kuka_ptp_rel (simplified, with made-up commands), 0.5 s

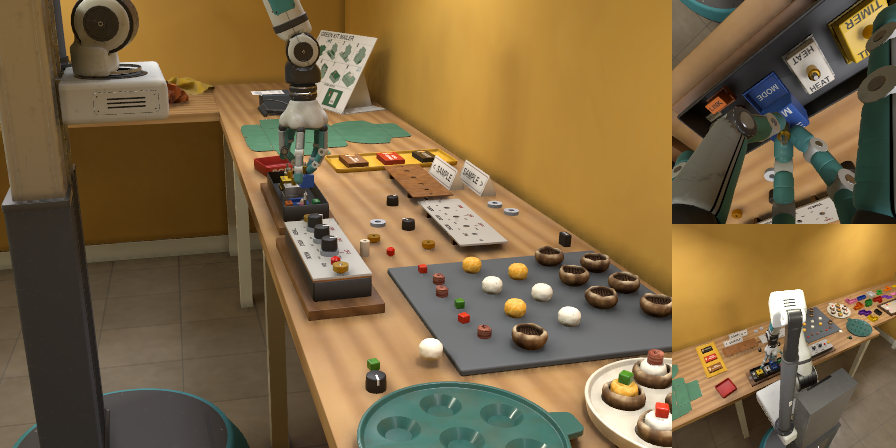R joints 8 28 130 1 23 -6, 449 -55 104, 0 0 -100, 100 -6 0, 7, tips 0 -11 146, 100 -32 140, 7 9 147, -7 9 146, -93 -30 144. Torso joints 772. Base. Camera 86 -1639 528, 25 91 -32, 96 -27 -1

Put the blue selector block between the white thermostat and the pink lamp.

PTP_REL {A1 1.93, A2 1.39, A3 2.06, A4 -0.16, A5 -3.74, A6 -0.10}
GRIP(0.0)
